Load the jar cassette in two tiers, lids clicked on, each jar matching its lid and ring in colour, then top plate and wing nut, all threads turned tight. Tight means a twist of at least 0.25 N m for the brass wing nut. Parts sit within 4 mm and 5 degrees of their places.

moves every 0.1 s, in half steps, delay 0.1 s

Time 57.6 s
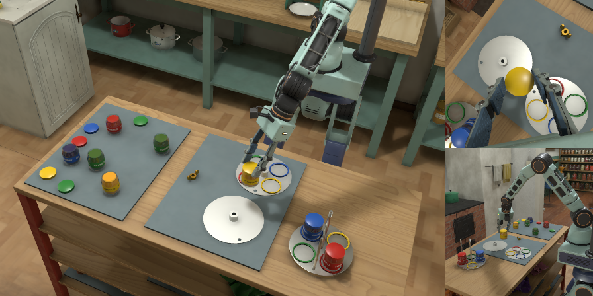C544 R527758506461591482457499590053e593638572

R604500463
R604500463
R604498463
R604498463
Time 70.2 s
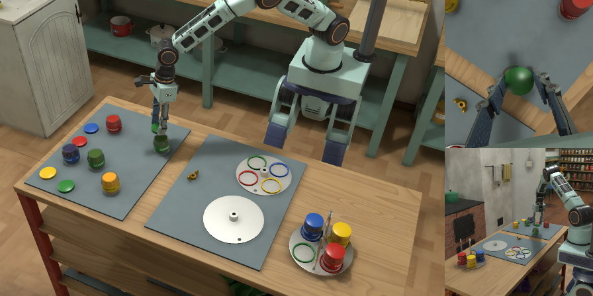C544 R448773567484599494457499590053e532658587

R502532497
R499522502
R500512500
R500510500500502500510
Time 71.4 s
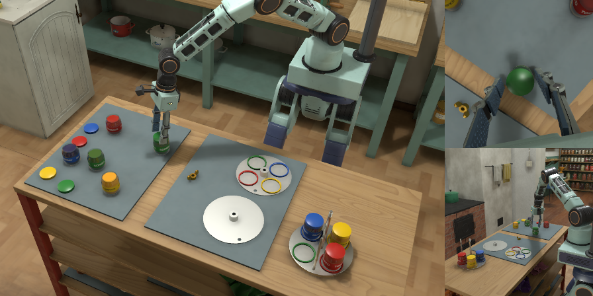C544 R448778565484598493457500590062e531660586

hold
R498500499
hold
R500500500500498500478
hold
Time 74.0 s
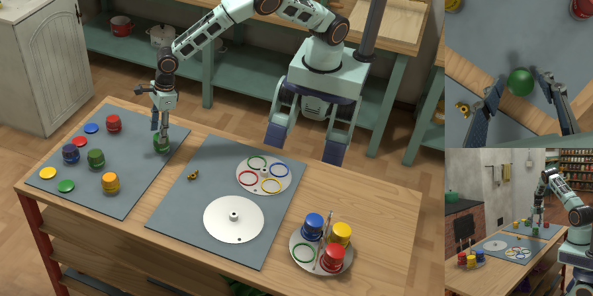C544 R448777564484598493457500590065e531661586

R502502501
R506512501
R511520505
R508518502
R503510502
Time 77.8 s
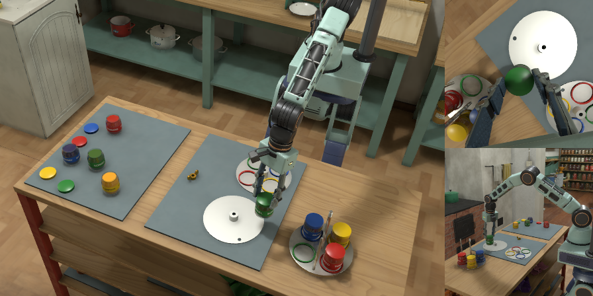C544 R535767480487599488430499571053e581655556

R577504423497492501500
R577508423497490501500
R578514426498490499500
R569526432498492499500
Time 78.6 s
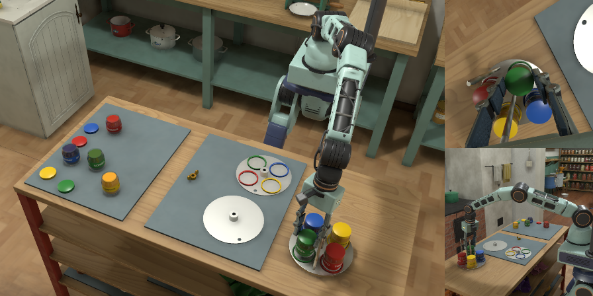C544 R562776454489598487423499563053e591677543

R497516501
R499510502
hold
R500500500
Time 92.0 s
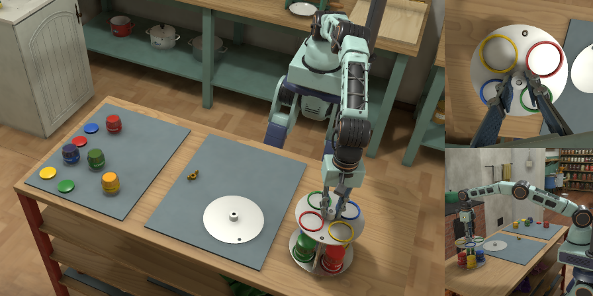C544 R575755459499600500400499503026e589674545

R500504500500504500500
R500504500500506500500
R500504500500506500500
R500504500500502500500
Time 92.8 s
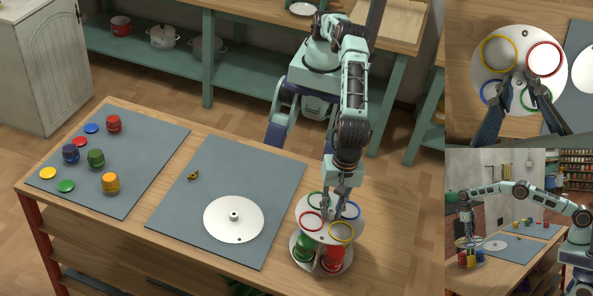C544 R575755459500600500400500503026e589674545

R500504500500492500500
R500504500500492500500
R500504500502492501500
R500504500502496501500
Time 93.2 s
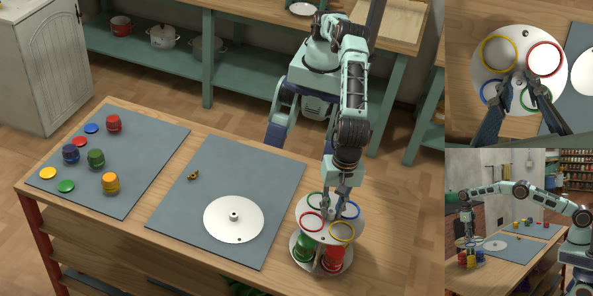C544 R575755459500600500400500500026e589673545

R500504500500502500500
R500504500500508500500
R500504500500510500500
R500504500500510500500
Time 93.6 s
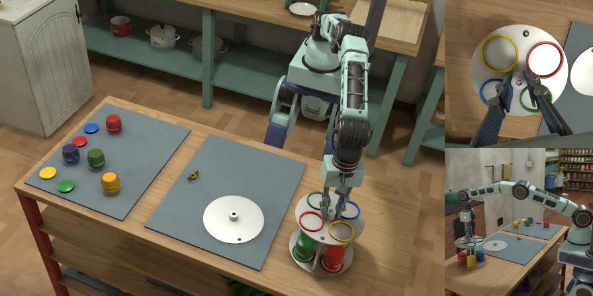C544 R575755459499600500400499501026e589674545

R500504500500508500500
R500504500500510500500
R499498502500510500500
R499496502500504500500
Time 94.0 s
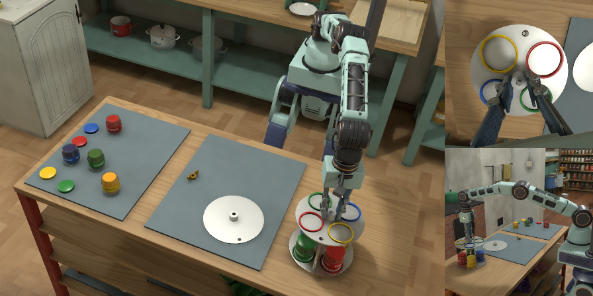C544 R575756459499600500400499507026e590674545

R497496501500498500500
R497496501500492500500
R500496500500492500500
hold
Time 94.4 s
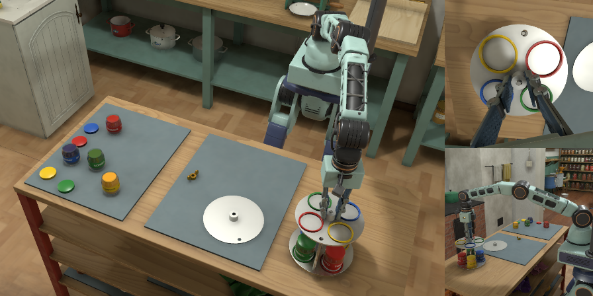C544 R575756459500600500400500506026e589674545

R500496500499498502500
hold
hold
R500516500
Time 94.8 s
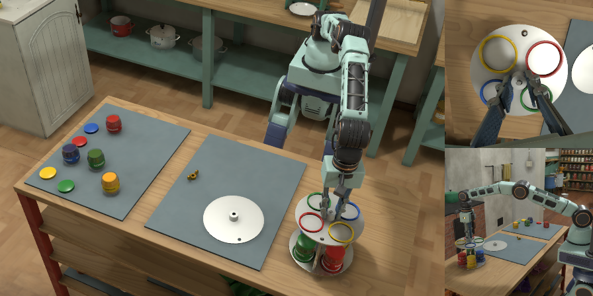C544 R575756459499600500400499504026e590673545

R500536500
R500552500
R500554500
R500550500
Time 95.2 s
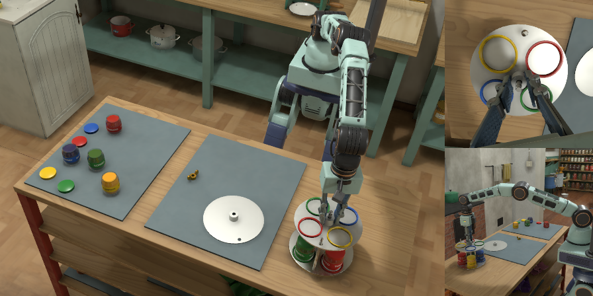C544 R575763459499600500400499504026e590676544

R500542500
R500530500500500500500
R500520500
R500512500
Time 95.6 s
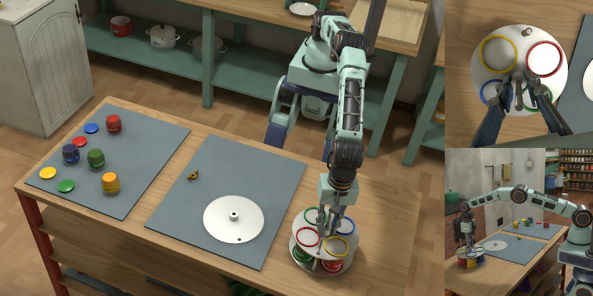C544 R575772459499600500400499503026e590680543

R500506500
hold
hold
R500504500500500500520
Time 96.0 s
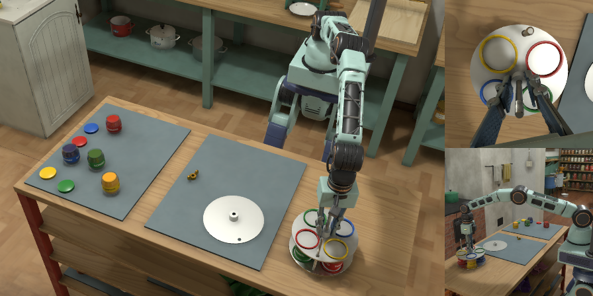C544 R575774459499600500400499503026e590681542

hold
hold
hold
R502502501
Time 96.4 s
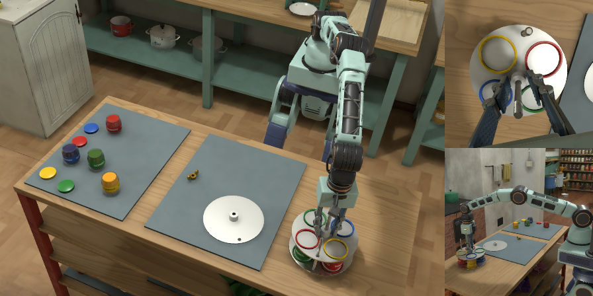C544 R575774459499600500400499503043e590681542

hold
R502498501
R500478500
R500452500498502499500
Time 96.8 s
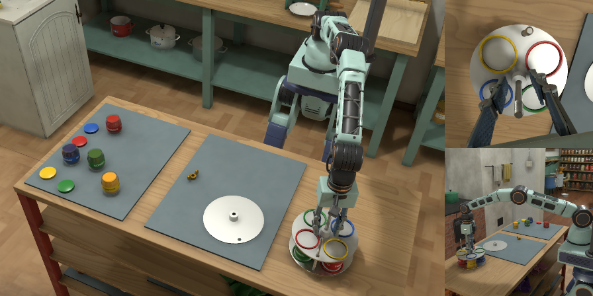C544 R575774459499600500400499503046e590681542

R497420501496504500500
R495400501492508502500
R479392504491508504500
R460400508491508504521
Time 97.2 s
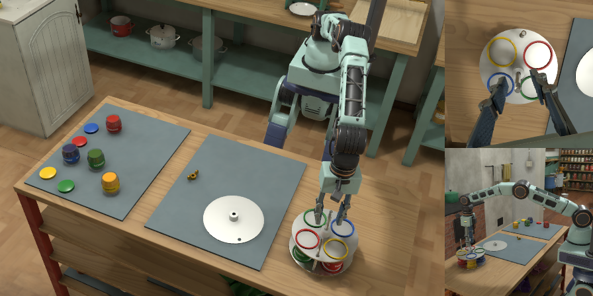C544 R574759459498600497400499507046e590671546

R429422513492510502500
R410446518492510502500
R397472519492508502500
R391488521489508503500
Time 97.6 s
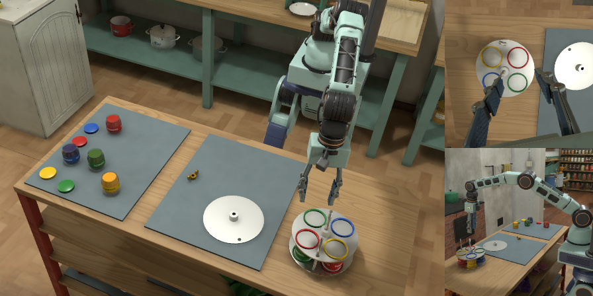C544 R561741462496599490401497514067e586659553

R389498521489510503500
R389500521491510504500
R389500521491508504500
R389500521491508504500e461498514
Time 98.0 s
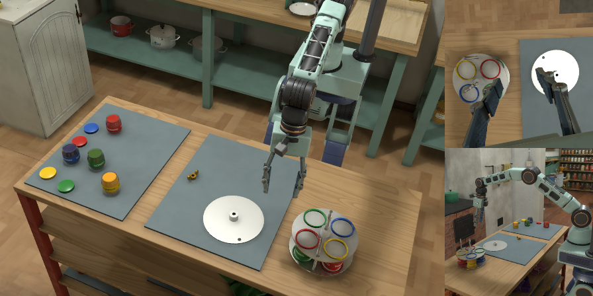C544 R537740466493598483402497521067e576655558

R389500521491510504500
R389500521491510504500
R389500521489508503500
R389500524489508503500
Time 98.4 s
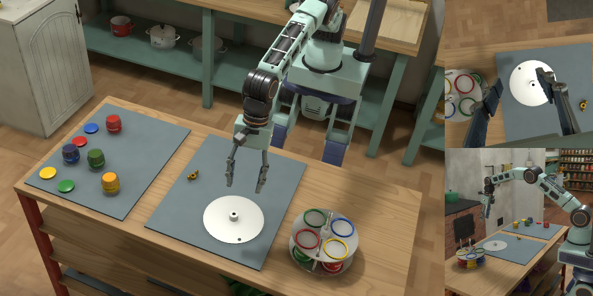C544 R512740471490597476404496527067e566656561

R389500521491510504500
R389500521490510505500
R390502522488510504500
R390506522489510503500
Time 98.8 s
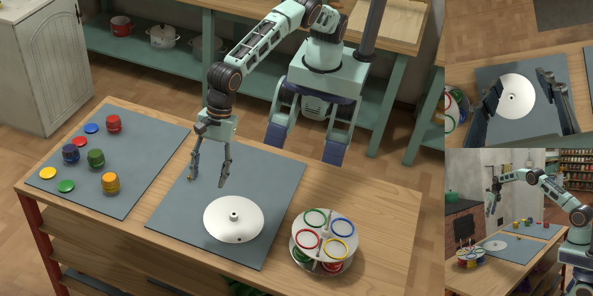C544 R488740476486594470406497534067e554660564

R394524520491508504500
R402546518491508504500
R423570514489510503500
R447590510488510504500
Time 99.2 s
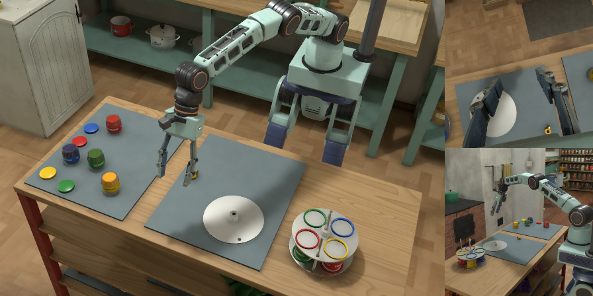C544 R465745481482592464408498540067e541670566

R472606504490510505500
R489606503491510504500
R500588500492508502500
R502562501493504503500
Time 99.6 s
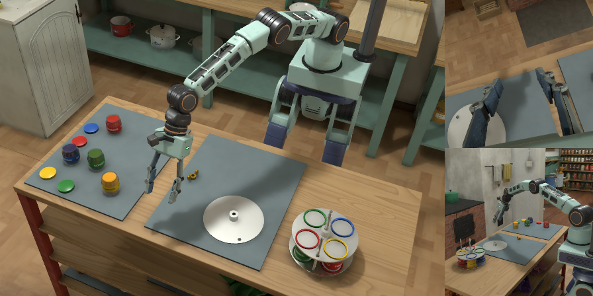C544 R458767483477588459412499547067e536678567

R502532501496502502500
hold
hold
hold
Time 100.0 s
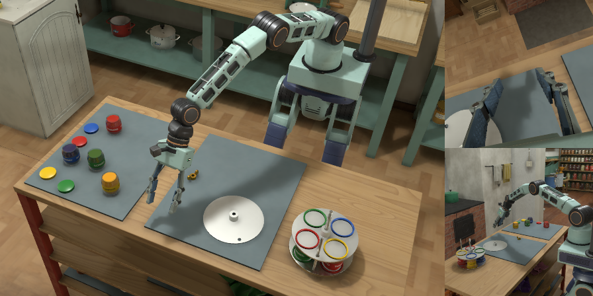C544 R458775483475587457413500549067e535680567

hold
B500498500
B500495500
B500491500
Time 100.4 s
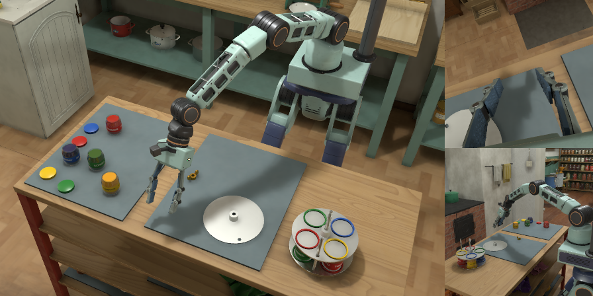C544 R457775483475587457413499549067e535679567

B500488500
B500485500
B500481500
B500478500
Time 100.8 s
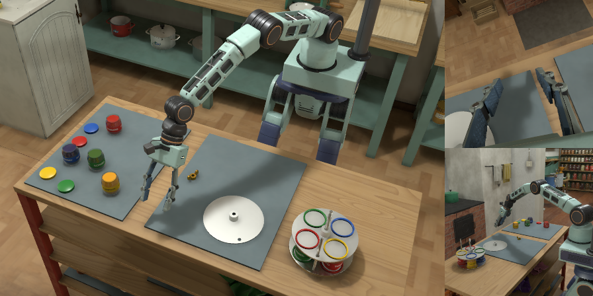C544 R452775485475587457413499549067e531679569

B500475500
B500472500
B501470500
B501468500
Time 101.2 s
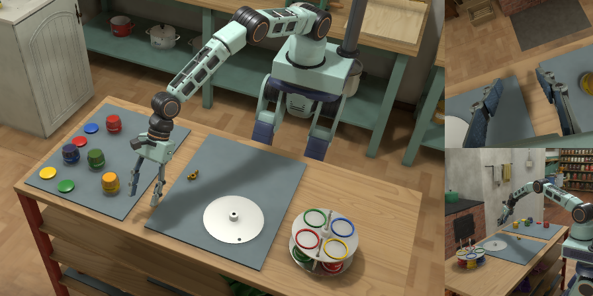C544 R442775490475587457413499549067e521679573

B500466500
B500465500
R500500500 B500464500
B500463500
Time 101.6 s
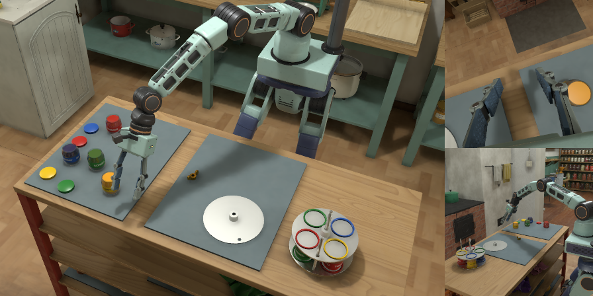C544 R428775496475587457413500549067e507679579

B500461500
B501461500
B501461500
B500461500
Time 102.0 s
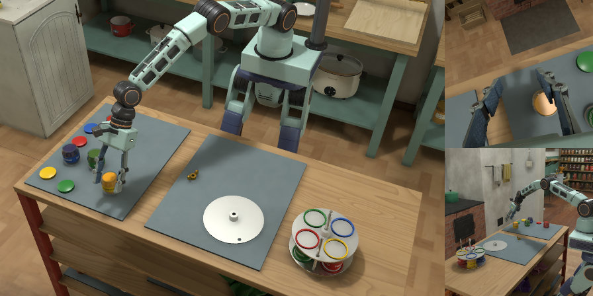C544 R413775503475587457413499549067e492680586

B500462500
B500464501
B500465501
B500466500
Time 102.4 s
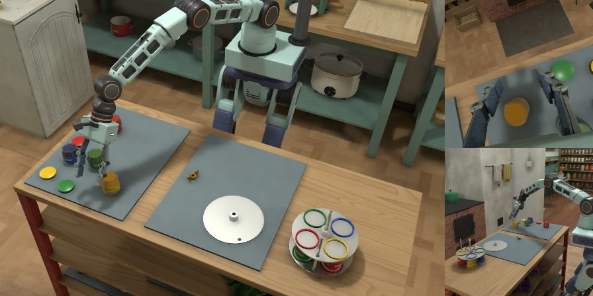C544 R398775509475587457413500549067e477680593

B500468500
B501471500
B501473500
B500476500
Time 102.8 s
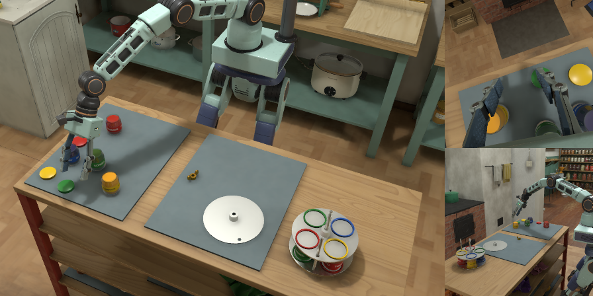C544 R386775515475587457413500549067e464680598

B500478500
B500482500
B500485500
B500488500
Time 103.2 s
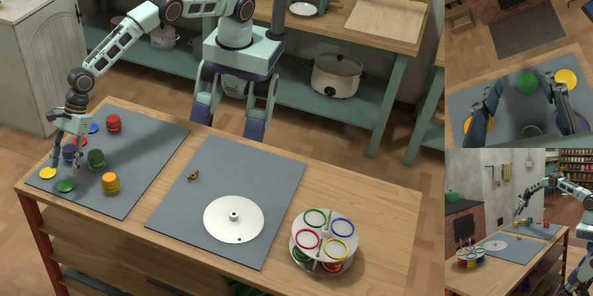C544 R377775518475587457413500549067e456680602

B500492500
B500495500
hold
hold
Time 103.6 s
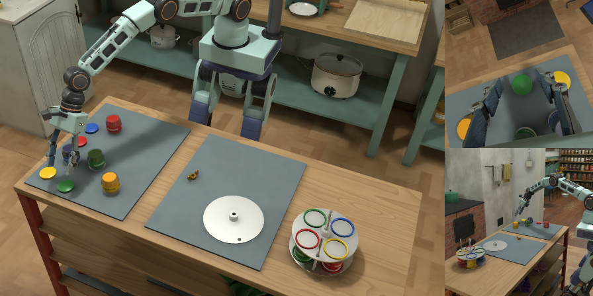C544 R374775520475587457413500549067e452680604

hold
R501518498
R503540499
R503558499
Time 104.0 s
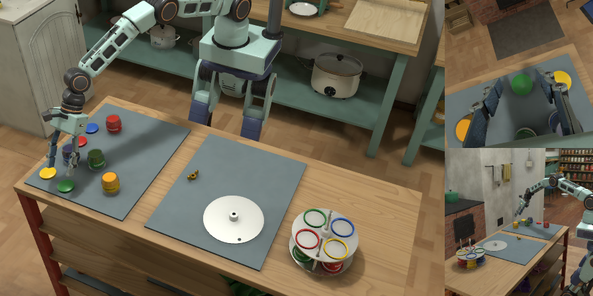C544 R375778520475587457413500549067e452680604

R503562499
R503554499
R501540498
R500526500
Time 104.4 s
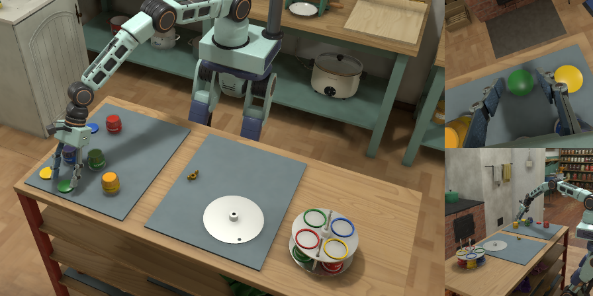C544 R375790519476587457413500549067e450688603

R500518500
R500512500
R500508500
R500504500
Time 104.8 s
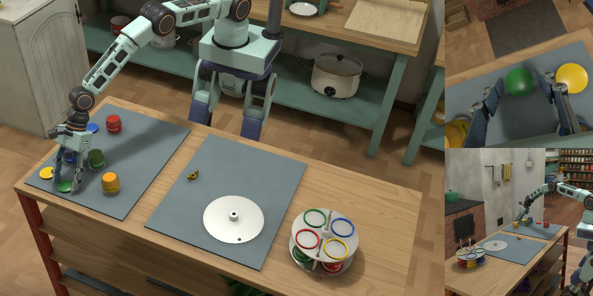C544 R375794519475587457413499549067e449691602

hold
R500500500500500500473
hold
hold
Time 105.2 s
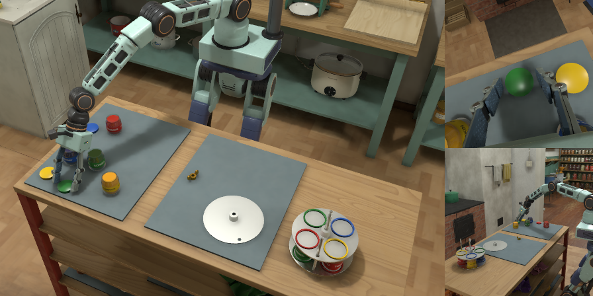C544 R375794520475587457413499549062e449691602

hold
hold
hold
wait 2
R500484500
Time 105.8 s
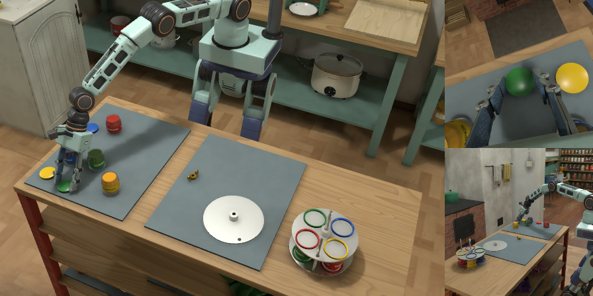C544 R375794520475587457413499549053e449691602

R502464501
R508442510
R517432522
R532436540
